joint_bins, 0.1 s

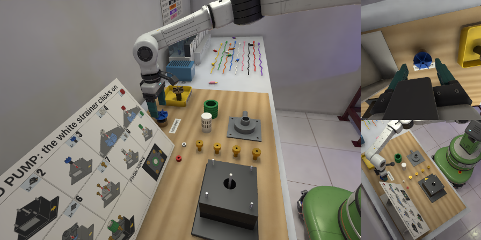R joints 39 81 -103 54 -90 75 -160, 936 -88 96, 0 0 -100, -7 -100 0, 72. Torso joints 452. Base. Camera 691 446 494, 23 -74 -63, -97 -21 -10

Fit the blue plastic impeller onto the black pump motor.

128 125 127 125 127 126 126 196 128 128 128 128
